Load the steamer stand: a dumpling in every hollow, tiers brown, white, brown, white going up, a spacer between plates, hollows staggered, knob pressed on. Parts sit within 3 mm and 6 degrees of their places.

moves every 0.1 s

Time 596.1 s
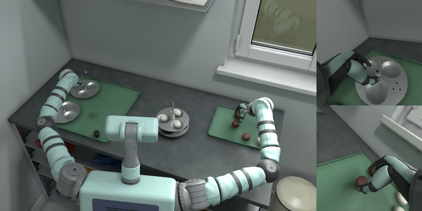C543 R594773521470595499498500600036t513506605i513573606m506536562e603753428 L390774587537588530564500423021t513484604i513437606m505464562e375749482

L505515510t500496500i500506500
L503513505t500496500i500506500
L500509500t500496500i500506500
L499504498t500496500i500506500
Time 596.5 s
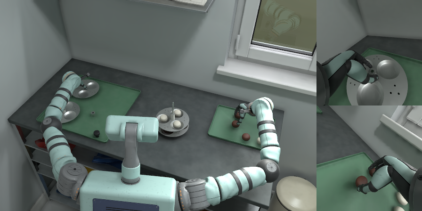C543 R594773521470595499498500600036t513506605i513573606m506536562e603753428 L391780590537588530563500423013t513480604i513444606m505464562e378752484

Lt500496500i500506500
Lt499501500i500507500
Lt499499500i500504499
Lt500494498i501507497m500500499
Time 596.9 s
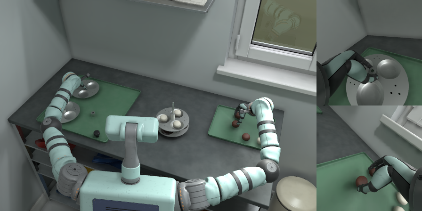C543 R594773521470595499498500600036t513506605i513573606m506536562e603753428 L391780590537588530563500423011t513480605i513449606m505464562e378752484

Lt501488497i502509496m500500497
Lt501487497i502510497
Lm500500497
L500496498m500500497
L500492498i501511496
